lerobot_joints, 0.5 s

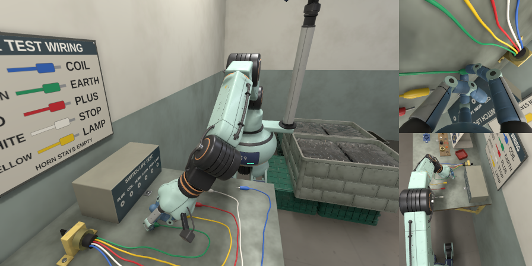R joints 5 49 61 -44 59 104, 636 -205 812, 7 -61 -79, 7 -79 61, 16, tips 0 28 101, 10 3 145, -10 3 145. Torso joints 156. Base. Camera 959 5 1204, -89 -24 -38, -26 97 -2
{"j1.pos": 4.6, "j2.pos": 48.6, "j3.pos": 61.5, "j4.pos": -43.5, "j5.pos": 58.9, "j6.pos": 103.5, "grip.pos": 11, "thumb_x.pos": 0.0, "thumb_y.pos": 27.9, "thumb_z.pos": 101.3, "index_x.pos": 10.0, "index_y.pos": 2.6, "index_z.pos": 145.2, "middle_x.pos": -9.7, "middle_y.pos": 2.8, "middle_z.pos": 145.2, "t1.pos": 156.4, "forward.pos": 0.0, "left.pos": 0.0, "turn_left.pos": 0.0}

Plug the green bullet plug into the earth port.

{"j1.pos": 5.1, "j2.pos": 44.5, "j3.pos": 66.0, "j4.pos": -43.6, "j5.pos": 58.5, "j6.pos": 103.9, "grip.pos": 1, "thumb_x.pos": 0.0, "thumb_y.pos": 27.9, "thumb_z.pos": 100.3, "index_x.pos": -4.9, "index_y.pos": -2.1, "index_z.pos": 137.5, "middle_x.pos": 5.0, "middle_y.pos": -1.9, "middle_z.pos": 137.5, "t1.pos": 156.4, "forward.pos": -0.1, "left.pos": 0.0, "turn_left.pos": 0.0}
